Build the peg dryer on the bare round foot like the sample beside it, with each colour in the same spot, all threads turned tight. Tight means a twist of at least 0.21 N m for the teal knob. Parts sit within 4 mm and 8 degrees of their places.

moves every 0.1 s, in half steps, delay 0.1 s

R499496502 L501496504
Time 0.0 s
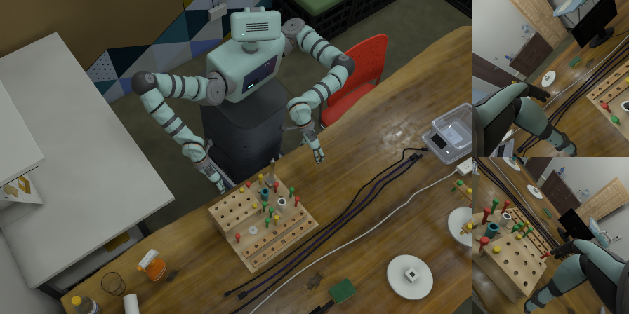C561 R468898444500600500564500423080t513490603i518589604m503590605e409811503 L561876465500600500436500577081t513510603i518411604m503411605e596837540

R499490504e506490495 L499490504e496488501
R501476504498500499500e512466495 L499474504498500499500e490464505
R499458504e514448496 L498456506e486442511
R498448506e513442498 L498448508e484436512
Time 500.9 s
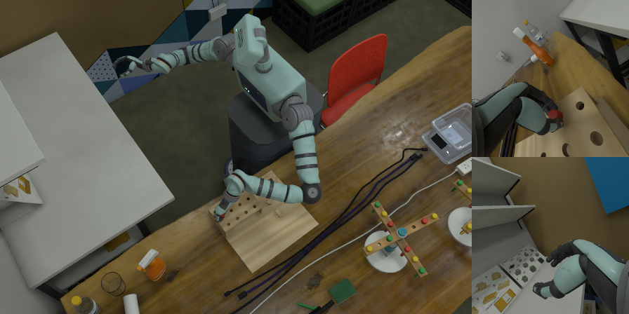C561 R363870569419523446442485580042t513512604i518567605m503567605e428912628 L473933425500600500564500577015t513475605i518448605m503447605e562900434

Lt501489497i499507498
hold
L502480501t501489497i500507498m500505499
L502452501
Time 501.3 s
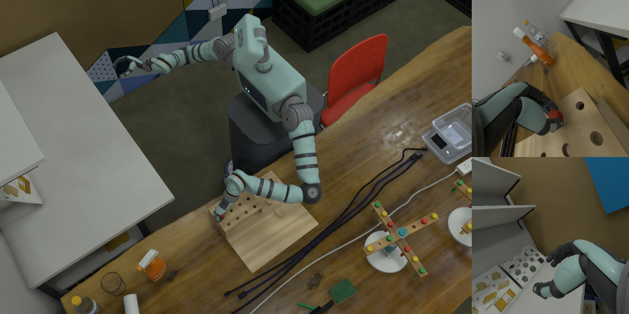C561 R363870569419523446442485580042t513512604i518567605m503567605e428912628 L473933425500600500564500577014t513474604i517448605m503448605e562900434

L500430500
L501422502m501504498
L501424502
L502434501
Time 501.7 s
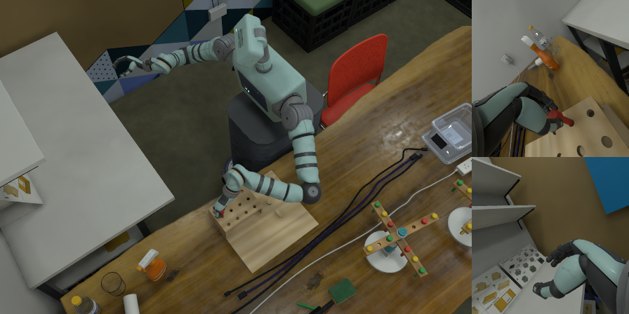C561 R363870569419523446442485580042t513512604i518567605m503567605e428912628 L473920425500600500563501577013t513475604i518449605m503449606e561893430

L521446494500496500500
L555456483500488500500
L590462470502480501500e579450506
L613468462502476501500e600438521
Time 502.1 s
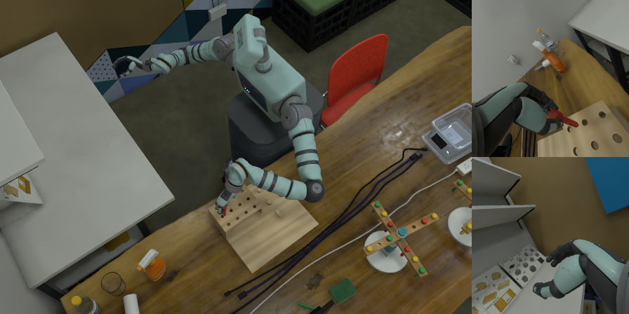C561 R362871569419523446442485580042t513512604i518567605m503567605e428913628 L478909423500600499560501580013t513475604i518449605m504448605e565883428

L622472461501474498500e615428534
L622470461499474498500e602444544
L619470462501474498500e588496549
L622470461501472498500e575538549
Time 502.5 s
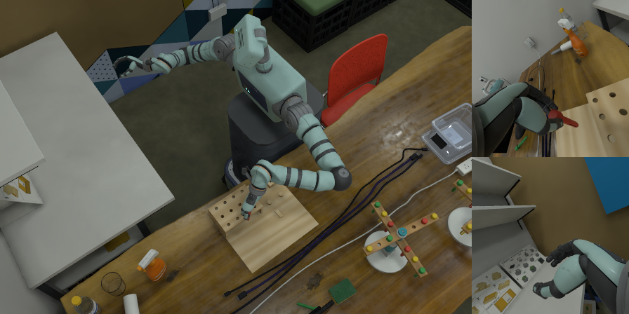C561 R363870569419523446442485580042t513512604i518567605m503567605e428912628 L506901413499600500543500591013t513475604i518449605m504448605e593872438

L627472458499472498500
L628472460499472498500
L628472462499472498500
L627472464499472498500
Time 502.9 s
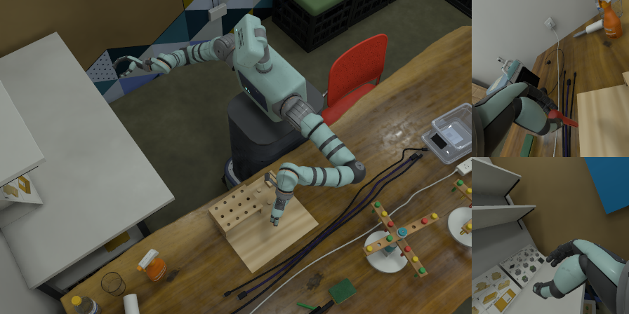C561 R363870569419523446442485580042t513512604i518567605m503567605e428913628 L529896405499600500526500597013t513475604i518449605m504448605e603880446

L627470464501470498500e531526538
L629472465501470498500
L628472467499470498500
L628472469499470498500
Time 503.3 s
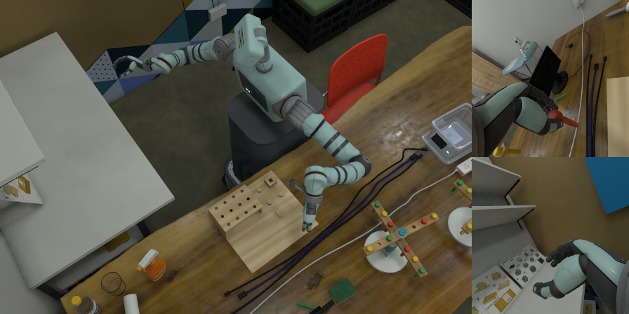C561 R363870569419523446442485580042t513512604i518567605m503567605e428913628 L556890397499600500506500600013t513475604i518449605m504448605e611886455

L630472469501472498500e513504518
L629472471501472498500e507502510
L629470471499470498500e503498503
L629472471499470496500e501494498
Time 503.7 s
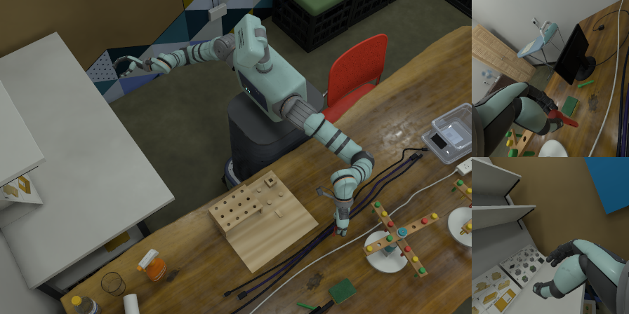C561 R363870569419523446442485580042t513512604i518567605m503567605e428913628 L583884390498600500485499599013t513475604i518449605m504448605e614887459

L627472472501472496500e498488493
L624472474499472498500e492486485
L606482481499476498500
L572496490499484498500
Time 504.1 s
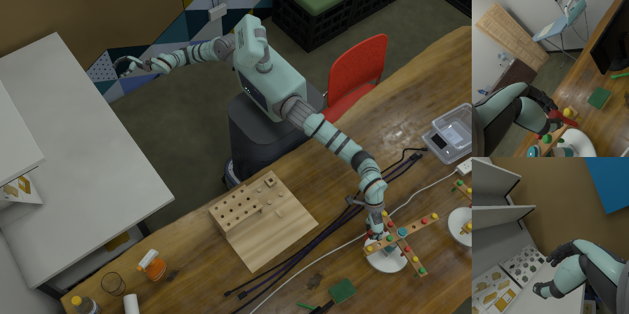C561 R363870569419523446442485580042t513512604i518567605m503567605e428913628 L610878383499600500465499594013t513475604i518449605m504448605e613884457

L539504495499490498500
L516504501
L505500504501498498500
hold
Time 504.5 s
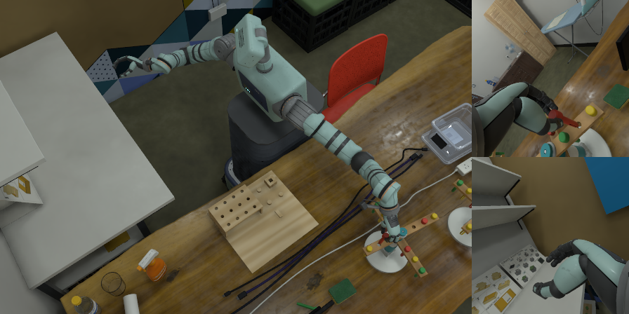C561 R363870569419523446442485580042t513512604i518567605m503567605e428913628 L620878380499600500458500591013t513475604i518449605m504448605e613883457

hold
hold
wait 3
L498502501498500499500
L494508500497500497500
